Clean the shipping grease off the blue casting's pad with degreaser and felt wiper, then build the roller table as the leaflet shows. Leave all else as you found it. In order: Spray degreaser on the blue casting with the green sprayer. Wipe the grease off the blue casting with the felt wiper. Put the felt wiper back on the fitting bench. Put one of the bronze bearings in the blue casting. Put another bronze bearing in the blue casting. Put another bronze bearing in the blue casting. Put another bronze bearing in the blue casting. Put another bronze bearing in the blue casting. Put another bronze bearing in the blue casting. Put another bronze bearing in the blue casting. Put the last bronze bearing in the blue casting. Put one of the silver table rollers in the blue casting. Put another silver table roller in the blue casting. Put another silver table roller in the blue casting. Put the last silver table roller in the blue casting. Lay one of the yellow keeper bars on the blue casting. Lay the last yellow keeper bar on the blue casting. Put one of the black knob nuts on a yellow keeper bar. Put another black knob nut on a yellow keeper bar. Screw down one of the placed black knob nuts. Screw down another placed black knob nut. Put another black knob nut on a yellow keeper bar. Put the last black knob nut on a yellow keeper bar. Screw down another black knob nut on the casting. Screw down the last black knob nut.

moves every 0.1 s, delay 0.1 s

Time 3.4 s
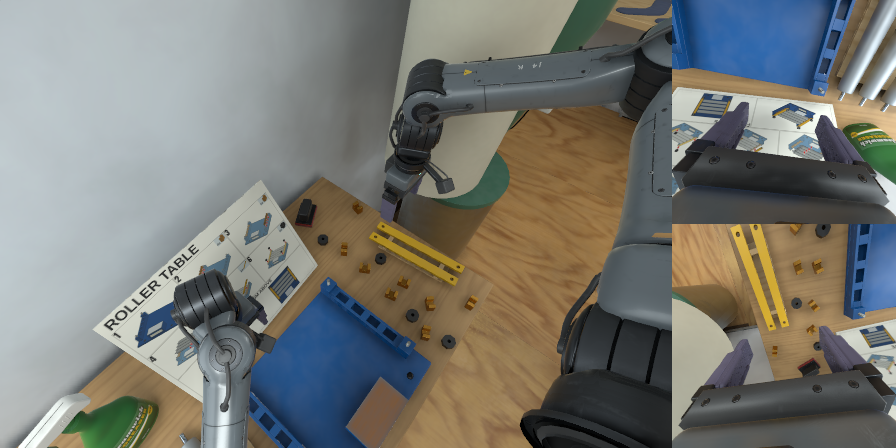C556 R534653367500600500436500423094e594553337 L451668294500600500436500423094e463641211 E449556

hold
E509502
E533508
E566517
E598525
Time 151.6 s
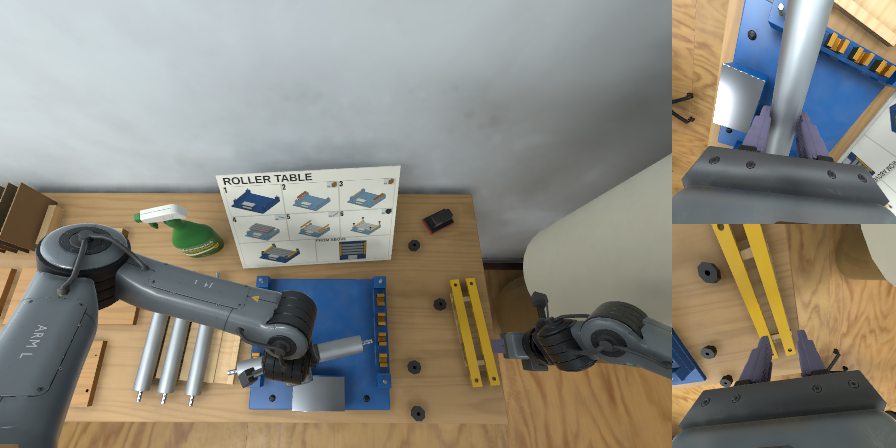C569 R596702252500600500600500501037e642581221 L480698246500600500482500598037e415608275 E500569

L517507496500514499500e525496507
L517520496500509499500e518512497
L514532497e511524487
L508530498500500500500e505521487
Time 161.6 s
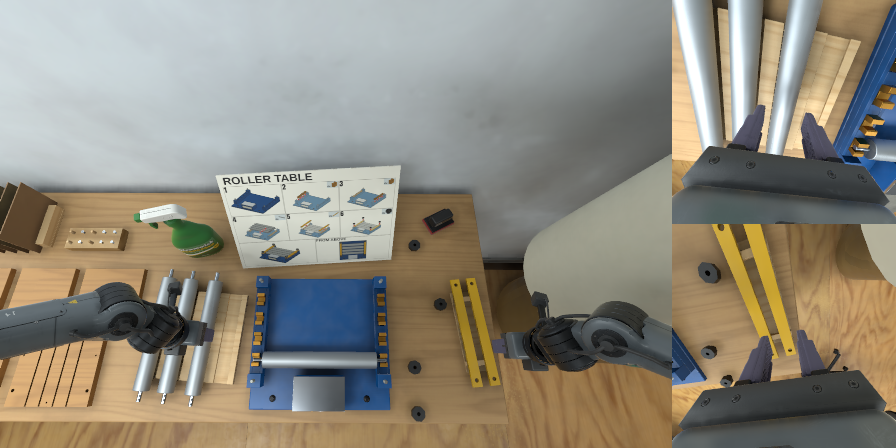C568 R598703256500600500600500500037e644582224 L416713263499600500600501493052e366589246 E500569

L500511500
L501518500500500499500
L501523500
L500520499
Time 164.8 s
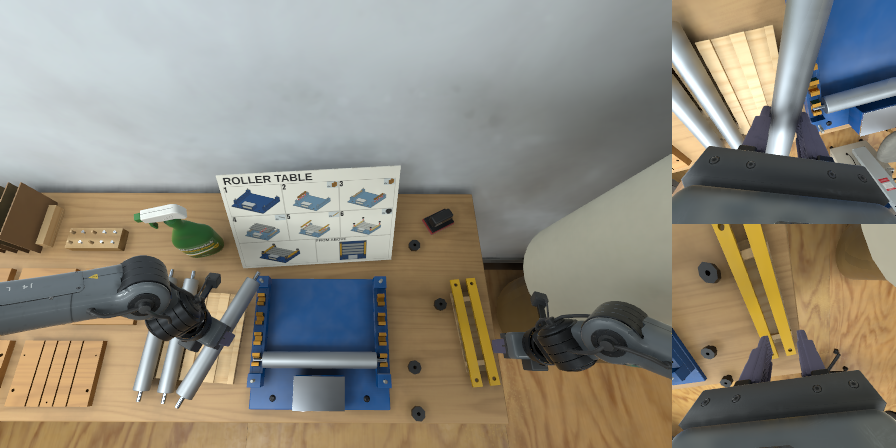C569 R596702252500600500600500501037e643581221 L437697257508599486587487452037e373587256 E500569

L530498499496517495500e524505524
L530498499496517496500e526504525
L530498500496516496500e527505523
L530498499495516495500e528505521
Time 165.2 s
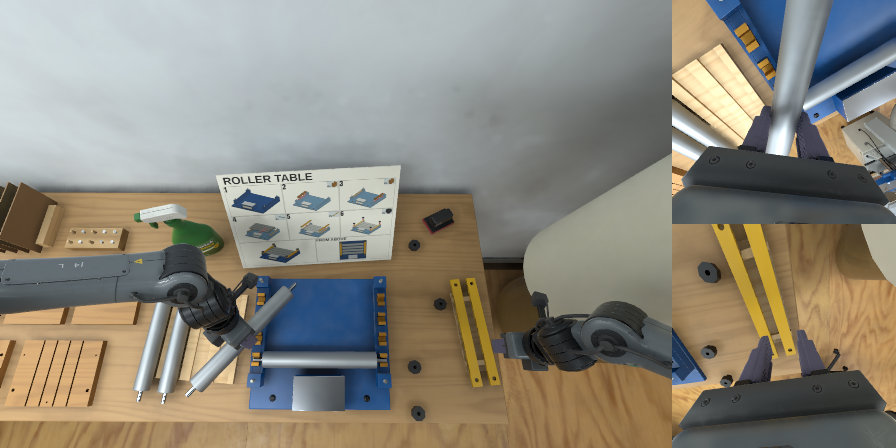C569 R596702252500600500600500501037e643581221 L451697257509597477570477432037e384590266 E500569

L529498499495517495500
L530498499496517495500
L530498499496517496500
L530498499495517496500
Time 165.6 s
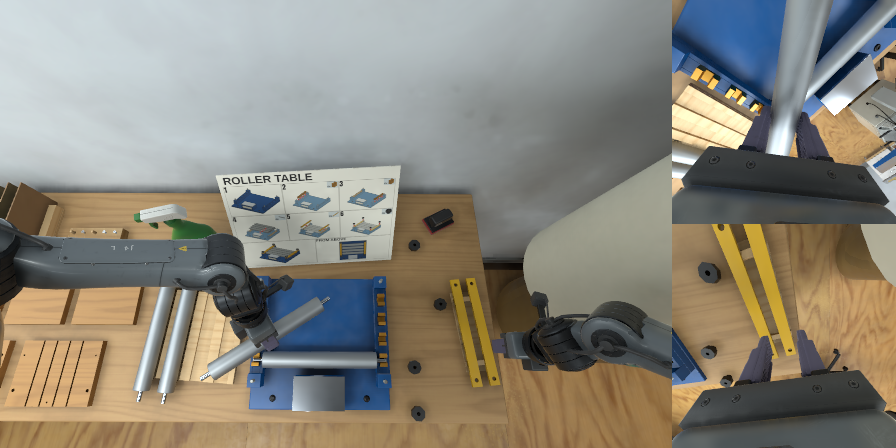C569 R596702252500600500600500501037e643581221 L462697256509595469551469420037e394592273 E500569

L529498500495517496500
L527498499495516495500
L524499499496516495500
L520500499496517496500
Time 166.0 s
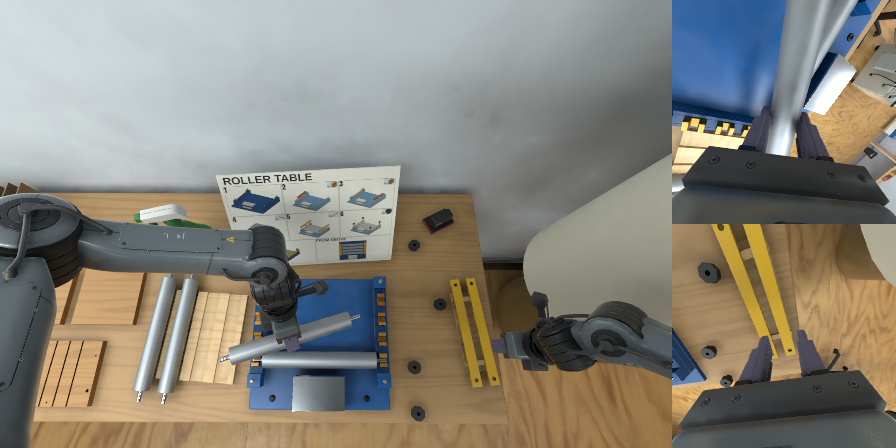C569 R601706252500600500600500500037e647586220 L481701256505591459522459412037e417599282 E500569

L519502500496516496500
L519506500496513496500
L518521500497508498500
L516535500
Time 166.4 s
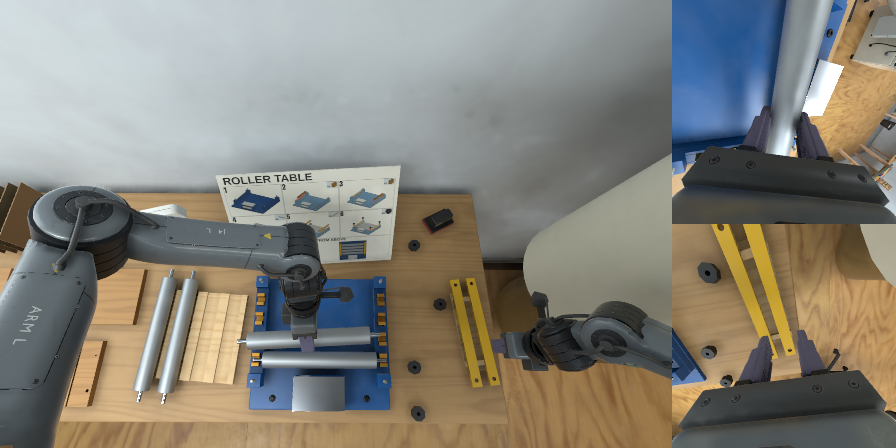C569 R601706252500600500600500500037e647586220 L490704256500588453500453412037e431602283 E500569

L510532500
L502521501
L499510502
hold
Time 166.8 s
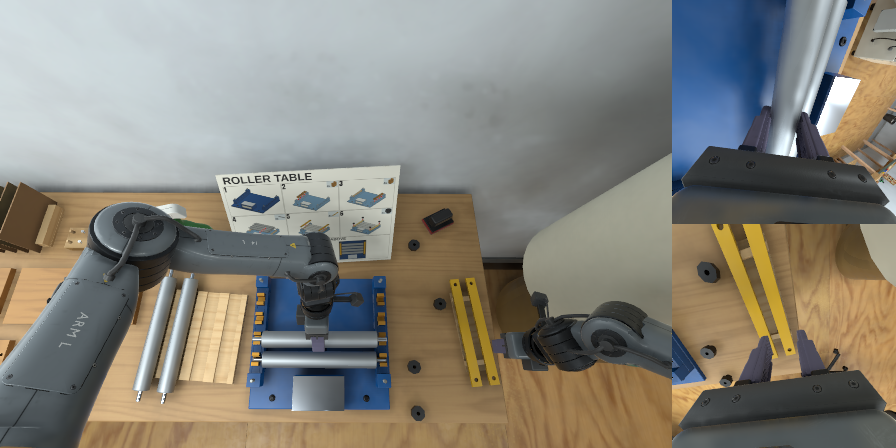C569 R596702252500600500600500501037e642581221 L488712255500588452500452412037e432604280 E500569

hold
hold
hold
hold
L500500501
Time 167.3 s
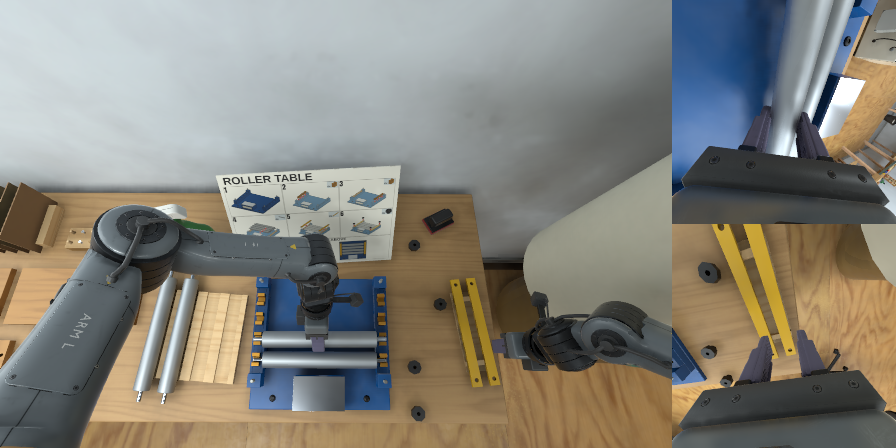C569 R596702252500600500600500501037e643581221 L488713255500588453500453412037e432604280 E500569

L500501502500501501500
L500503501
L500504500
L500504500
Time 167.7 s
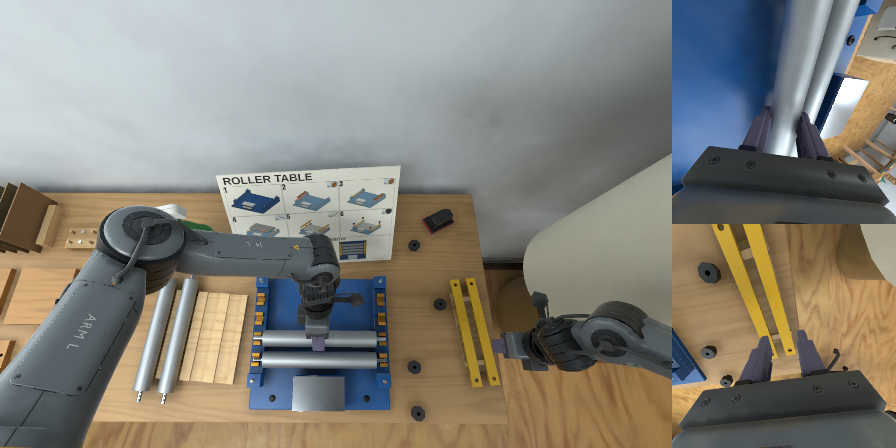C569 R601706252500600500600500500037e647586220 L493719256499588453499453412037e438609281 E500569

L500504501
L500504501
L500504500
L500503500
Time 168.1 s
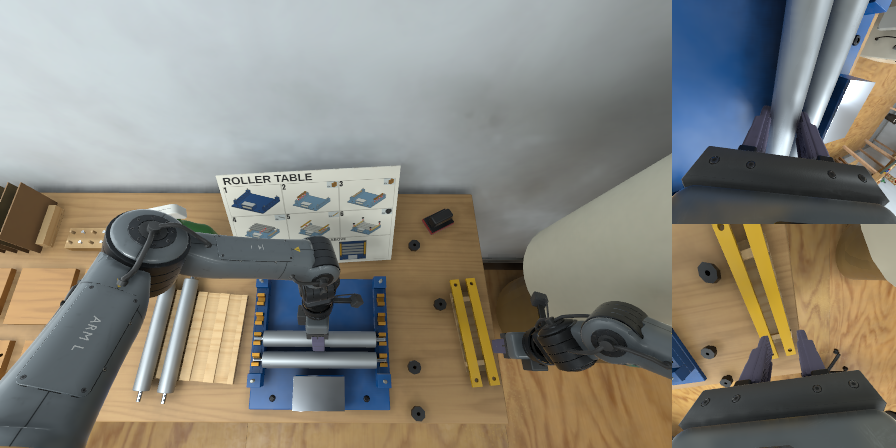C569 R596702252500600500600500501037e643581221 L488717256499588453500453412037e434606279 E500569

L500502501
L500501501
hold
hold
L500499501500500500500
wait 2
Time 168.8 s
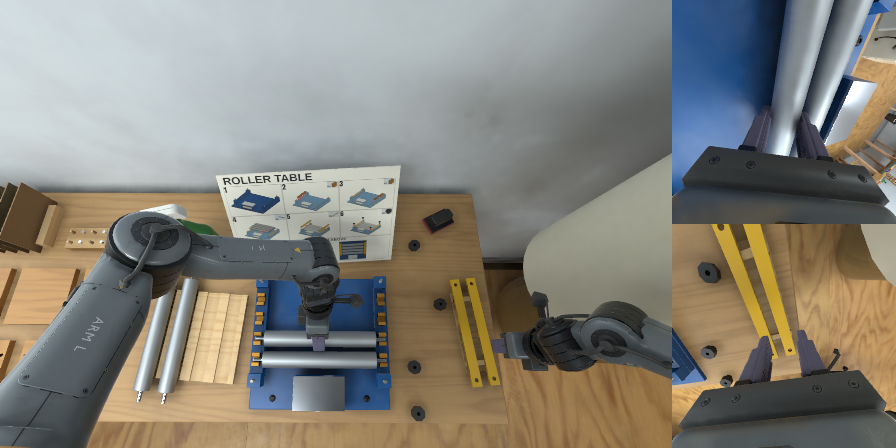C569 R596702252500600500600500501037e643581221 L488718256500588453499453412037e435607279 E500569

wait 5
L500500500500500500510
L500500500500500500506
hold
hold
hold
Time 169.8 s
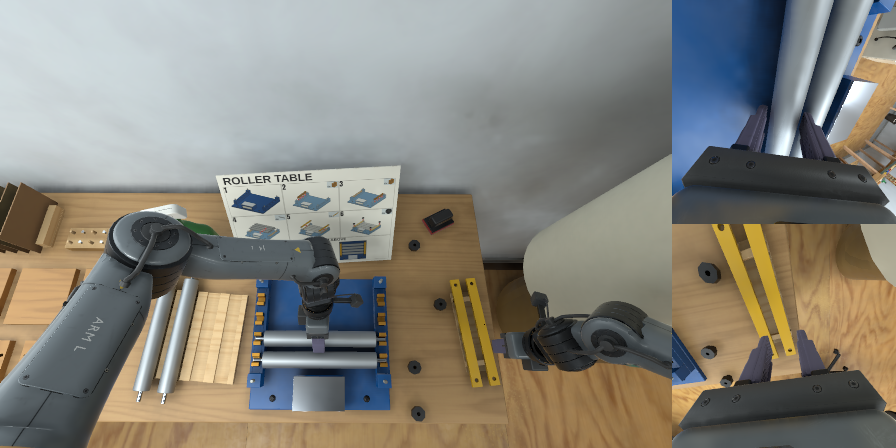C569 R601706252500600500600500500037e647586220 L493722256499588453499453412047e440611280 E500569

hold
hold
L500495503
L499487506
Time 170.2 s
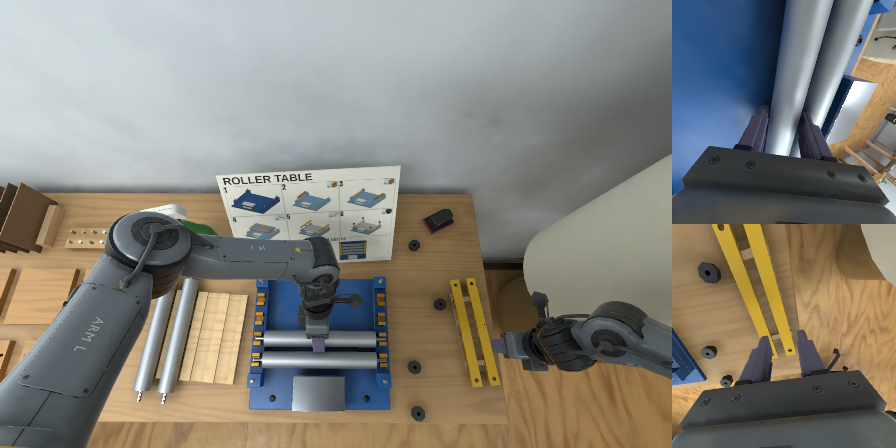C569 R601706252500600500600500500037e647586220 L493721257499588453499453412043e439611280 E500569

L493476507
L485468504500500501509
L480476502501495502500
L478490501503488503500
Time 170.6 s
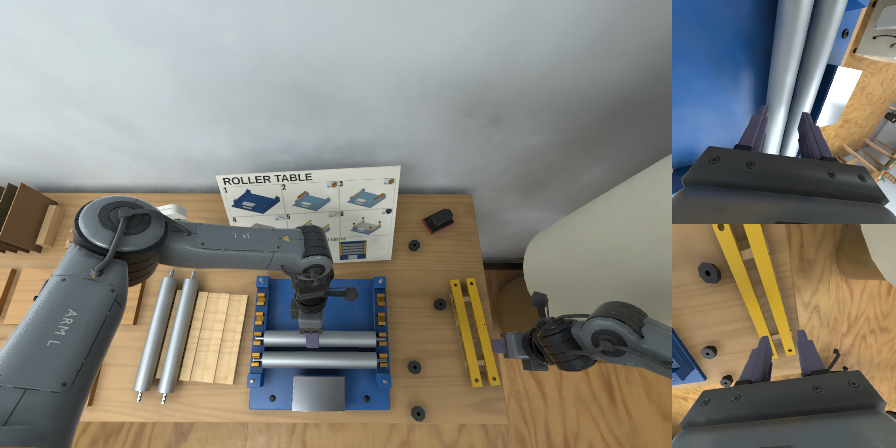C569 R601706252500600500600500500037e647586220 L488710259499589454502454411044e430603283 E500569

L476498500504485504500
L475501500504484504500
L472503500504483504500
L467503500505483504500
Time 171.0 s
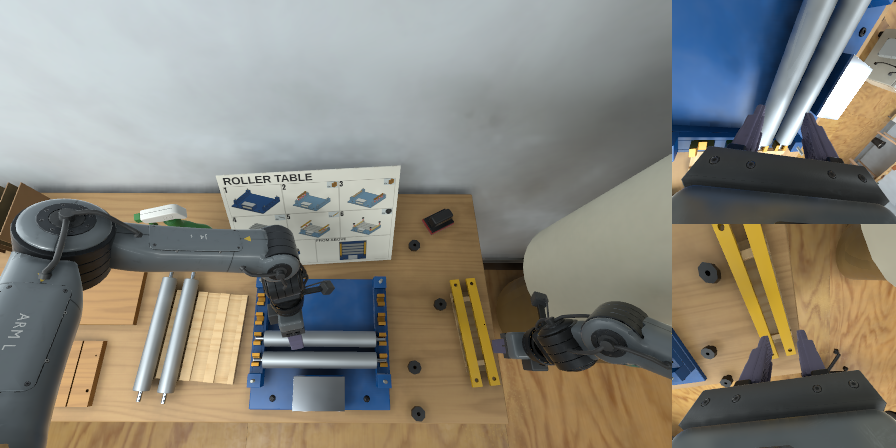C569 R601706252500600500600500500037e647585220 L476710259505592460527460412052e415602279 E500569

L464503500505483504500
L464503501505483504500
L464503501504483505500
L465503501504483504500
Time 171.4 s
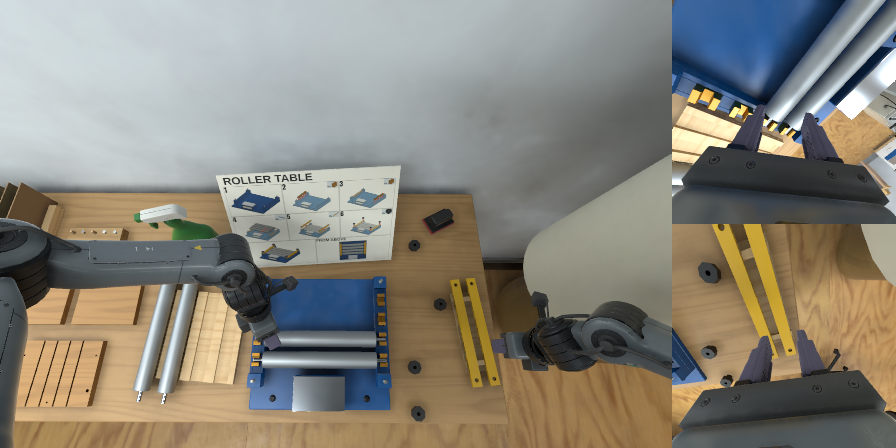C569 R601706252500600500600500500037e647585220 L460712259508595469551469420052e397600271 E500569

L464503500505483504500
L464503500505483504500
L464503501504483504500
L464503501504483505500e474490478
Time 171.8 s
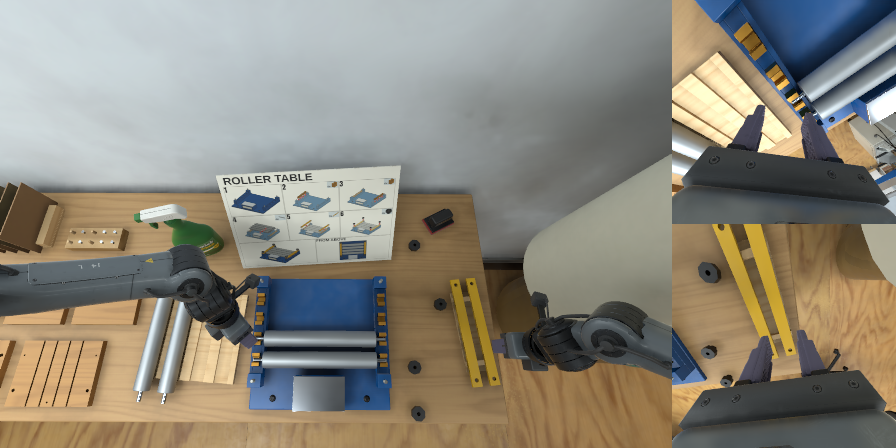C569 R596702252500600500600500501037e643581221 L442709259510597477571477433052e382594262 E500569

L464503500505483505500e476490477
L464503501505483504500
L463503501505483504500
L463503501505483504500
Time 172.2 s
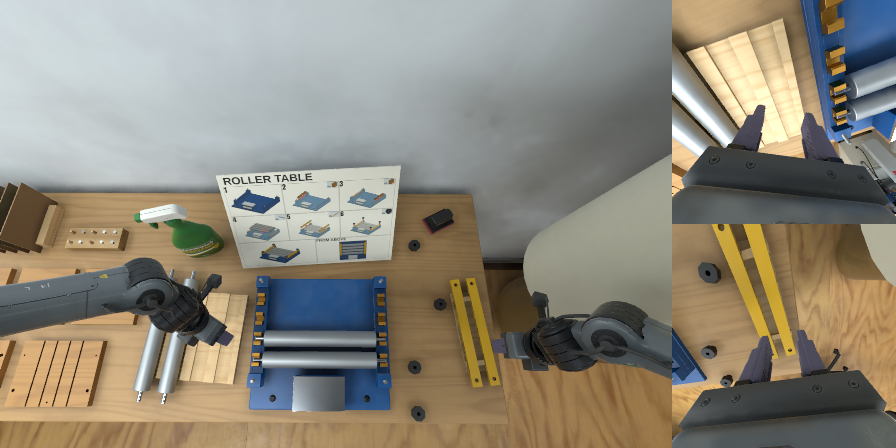C569 R601706252500600500600500500037e647585220 L428714260507599487588488455052e373594249 E500569

L464503500505484504500
L464502501504483505500
L464502501504483505500
L466502501505484504500
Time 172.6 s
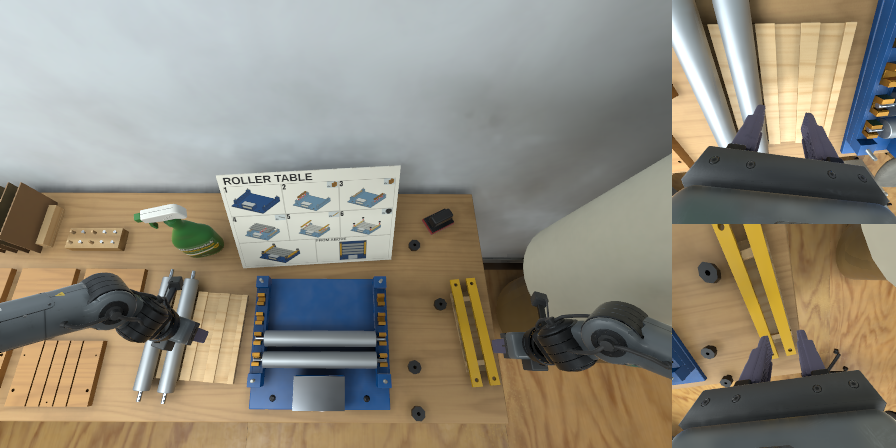C569 R596702252500600500600500501037e643581221 L409711259503600494597495476052e363587240 E500569

L473502500504488503500
L481502500502492502500
L491501501501496501500
L497500500
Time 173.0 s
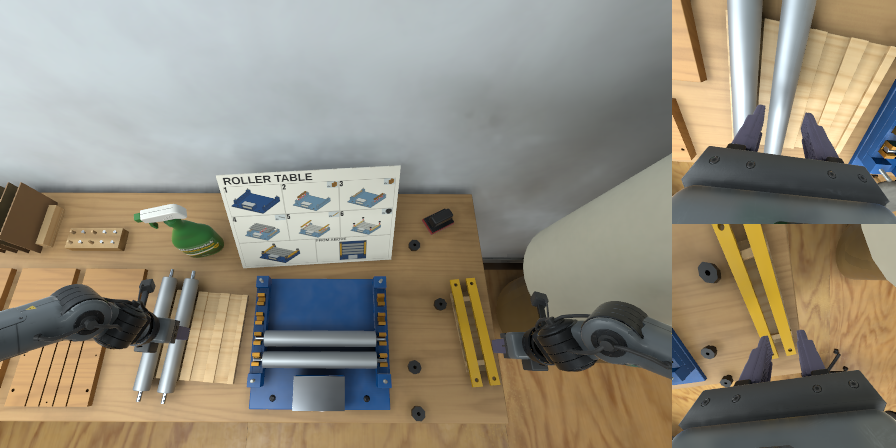C569 R596702252500600500600500501037e643581221 L399712259500600499600500493052e359584232 E500569

hold
hold
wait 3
L500505500
L500511501501500500500
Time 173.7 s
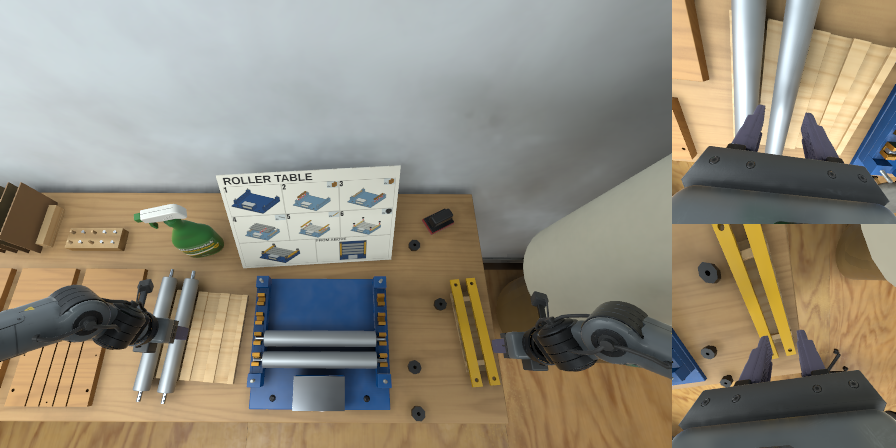C569 R601706252500600500600500500037e647586220 L403717261500600499600500492052e364589234 E500569

L499518501e506508510
L499522500
L500519501
L500514499
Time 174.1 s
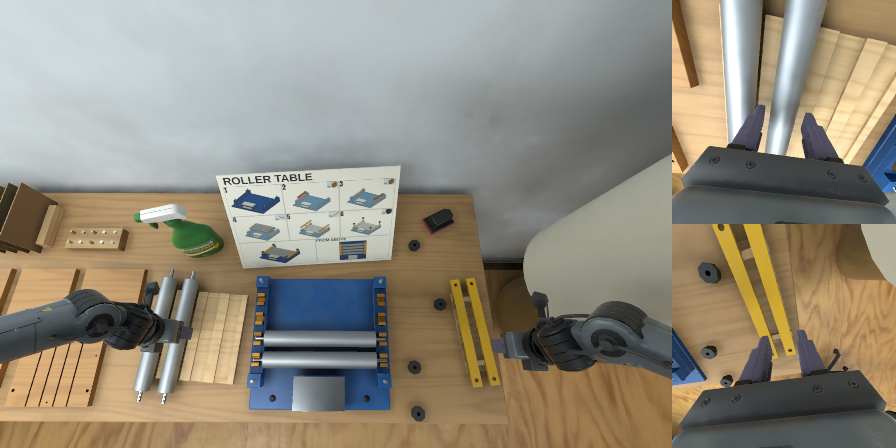C569 R601706252500600500600500500037e647586220 L403725261500600500600500492052e366593238 E500569

L499507500
L500503499
L500501500
hold
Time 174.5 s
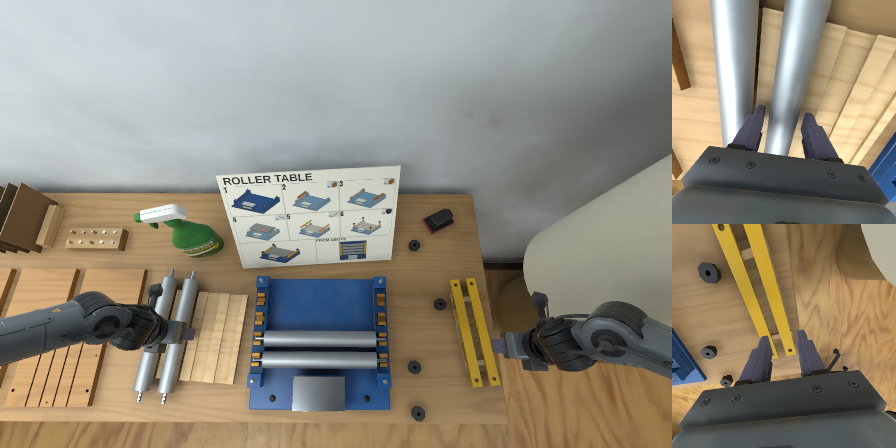C569 R601706252500600500600500500037e647586220 L403728261500600500600500492052e367595238 E500569

L500500501500500500474
hold
L500500500
hold
hold
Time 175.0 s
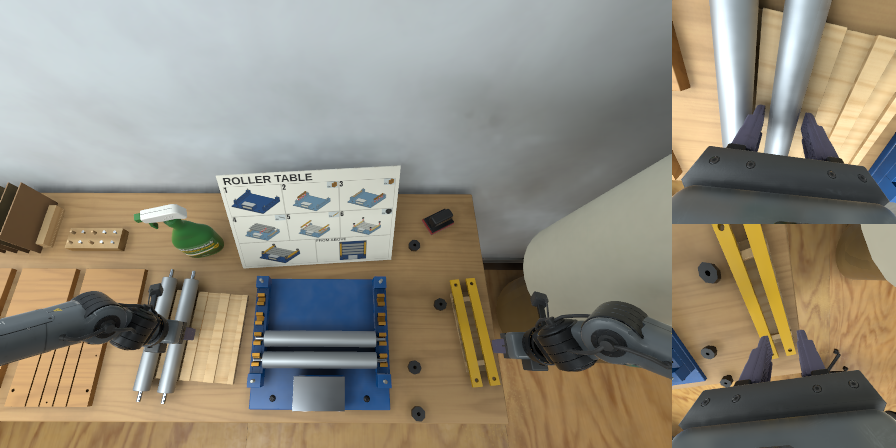C569 R601706252500600500600500500037e647586220 L403728261500600500600500492047e367595238 E500569

hold
hold
hold
L500491500
L500481500
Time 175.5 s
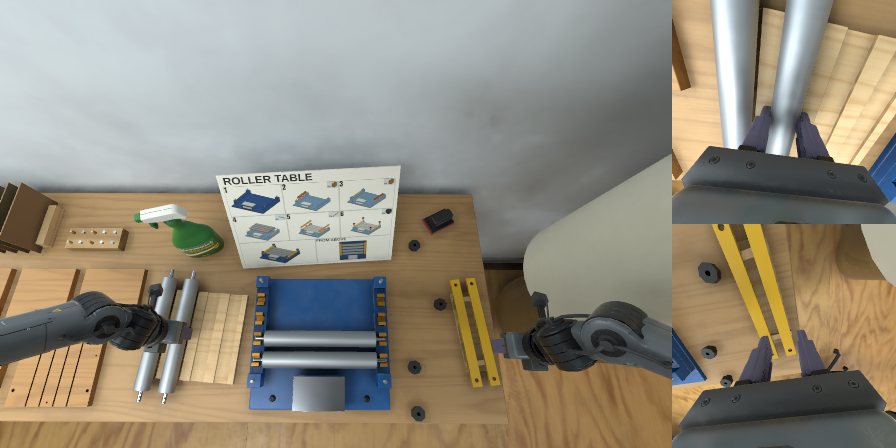C569 R601706252500600500600500500037e647586220 L403727261500600500600500492037e367594238 E500569

L500465501
L502452501
L512451502500501500500
L523460503499503499500
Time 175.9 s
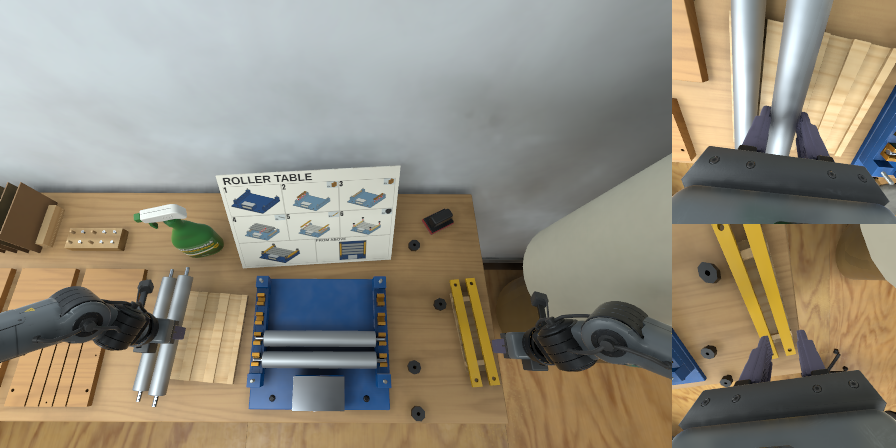C569 R596702252500600500600500501037e642581221 L399709259500600500600500493037e358583230 E500569

L526475503498509498500
L523487502496515497500
L525495502495517496500e510504523
L531497503495517495500e513505528
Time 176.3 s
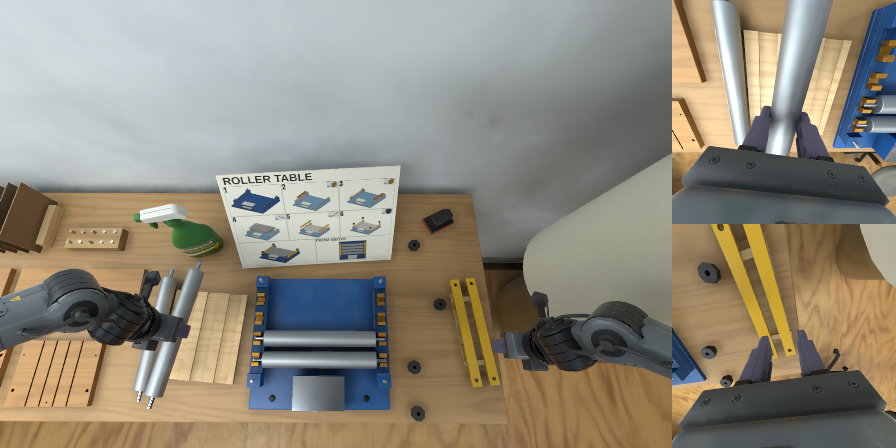C569 R601706252500600500600500500037e647586220 L415702261503600495597496475037e364585236 E500569

L535498504496517495500e516507530
L537498503496517495500e518507531
L537498503495517496500
L537498504495517496500
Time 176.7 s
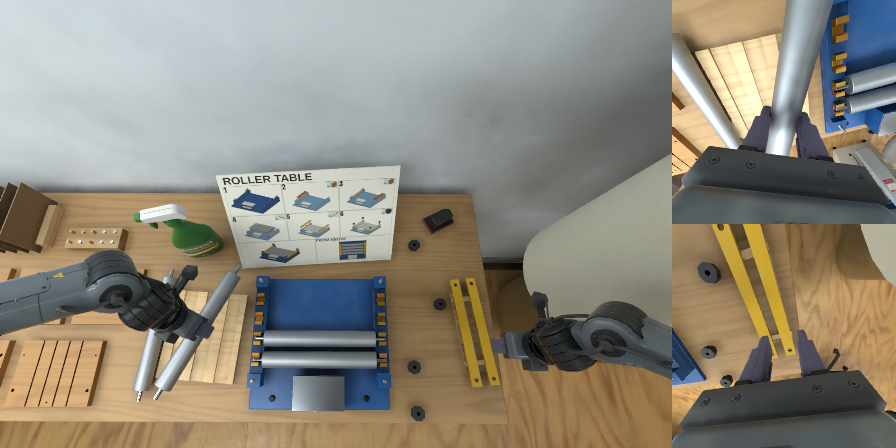C569 R596702252500600500600500501037e642581221 L426697262508599487587487452037e367584249 E500569

L538498504496517495500
L537498502496517495500
L537498503495516496500
L537498504495516496500
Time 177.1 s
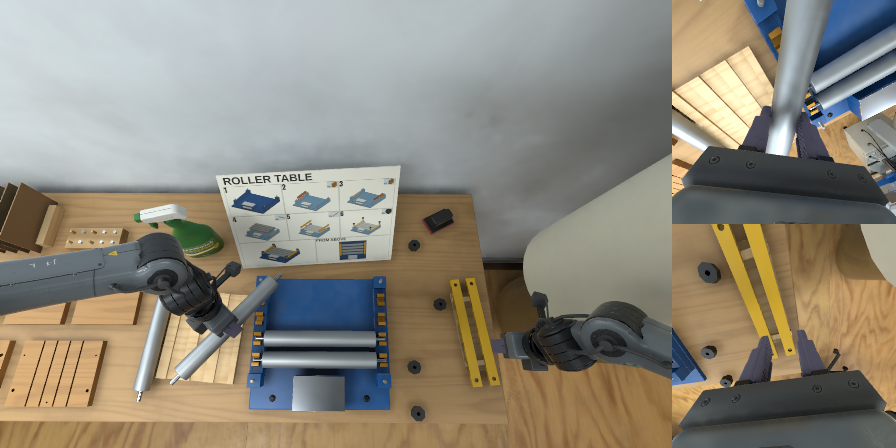C569 R596702252500600500600500501037e642581221 L442697263509597478570478432037e379588262 E500569

L537498504496517495500
L536498503496517495500e536504526
L536498504495517496500
L536498504495517496500
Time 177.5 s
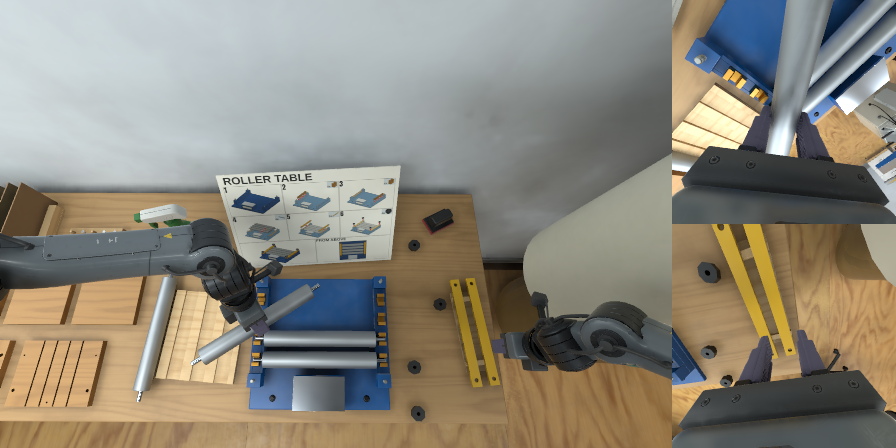C569 R596702252500600500600500501037e642581221 L459697264509594468549468419037e395591274 E500569

L536498503496517495500
L536498503496516495500
L532498503495516496500
L528500503495517496500
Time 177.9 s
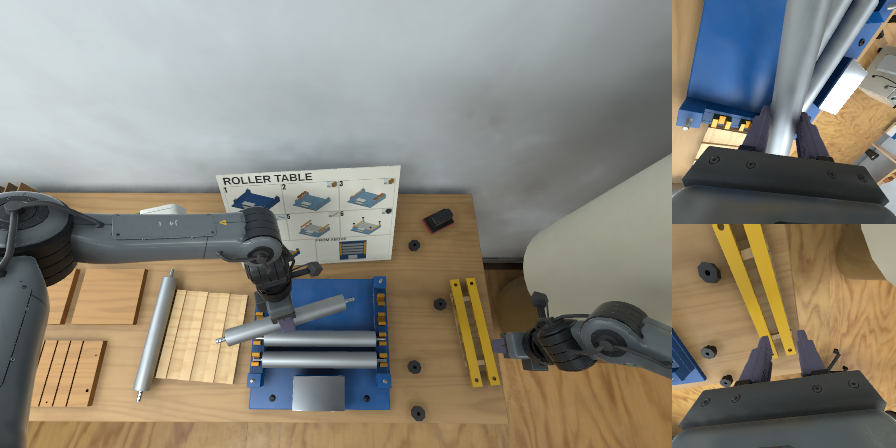C569 R596702252500600500600500501037e642581221 L474697266505591460524460412037e413593281 E500569

L525502503496516496500
L523507503497514496500
L520522503498508498500
L516535502
